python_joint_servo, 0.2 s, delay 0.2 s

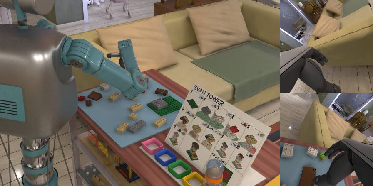R joints 36 38 -27 101 39 -74 15, 542 -261 921, -1 0 -100, 97 25 -1, 65, tips 15 8 124, 21 87 126, 4 88 125. L joints 54 17 -37 81 20 -81 32, 625 161 947, 0 0 -100, -100 0 0, 73, tips 15 -3 124, 21 -91 125, 4 -91 125. Torso joints 338. Base. Camera -1199 -839 1852, 83 23 -50, 27 -96 1
right.servo_j([0.635, 0.670, -0.470, 1.770, 0.686, -1.299, 0.260])
right.gripper.move(0.065)
right.move_thumb(0.015, 0.008, 0.124)
right.move_index(0.021, 0.087, 0.126)
right.move_middle(0.004, 0.088, 0.125)
left.servo_j([0.944, 0.295, -0.649, 1.415, 0.355, -1.409, 0.559])
left.gripper.move(0.073)
left.move_thumb(0.015, -0.003, 0.124)
left.move_index(0.021, -0.091, 0.125)
left.move_middle(0.004, -0.091, 0.125)
torso.move(0.338)
base.move(0.000, 0.000, 0.000)

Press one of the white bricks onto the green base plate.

right.servo_j([0.775, 0.490, -0.585, 1.384, 0.742, -1.112, -0.029])
right.gripper.move(0.055)
right.move_thumb(0.015, 0.012, 0.124)
right.move_index(0.021, 0.084, 0.126)
right.move_middle(0.004, 0.084, 0.125)
left.move_thumb(0.015, -0.002, 0.124)
